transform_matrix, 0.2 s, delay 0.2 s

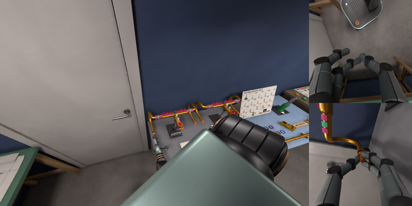R 413 -279 872, 91 -40 -8, -18 -20 -96, 1, tips 0 -9 145, 12 9 146, -12 9 147. L 193 269 943, -2 -2 -100, -81 58 0, 8, tips 0 6 144, 12 -33 146, -12 -5 145. Base. Head -38 47. Camera 114 -48 1693, 54 -42 -73, -61 -79 0
right matrix: -0.367 -0.177 0.913 0.413 -0.894 -0.205 -0.399 -0.279 0.258 -0.963 -0.083 0.872; gripper: 0.001; thumb: 0.000 -0.009 0.145; index: 0.012 0.009 0.146; middle: -0.012 0.009 0.147
left matrix: -0.582 -0.813 -0.016 0.193 -0.813 0.582 -0.021 0.269 0.027 0.001 -1.000 0.943; gripper: 0.008; thumb: 0.000 0.006 0.144; index: 0.012 -0.033 0.146; middle: -0.012 -0.005 0.145
base: 0.000 0.000 0.000
head: -0.658 0.822

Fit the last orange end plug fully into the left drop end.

right matrix: -0.336 -0.184 0.924 0.425 -0.906 -0.204 -0.371 -0.286 0.257 -0.961 -0.098 0.873; gripper: 0.000; thumb: 0.000 -0.005 0.144; index: 0.012 0.006 0.145; middle: -0.012 0.007 0.147
left matrix: -0.582 -0.813 -0.016 0.192 -0.813 0.582 -0.020 0.269 0.025 0.001 -1.000 0.943; gripper: 0.007; thumb: 0.000 0.005 0.144; middle: -0.012 -0.004 0.145
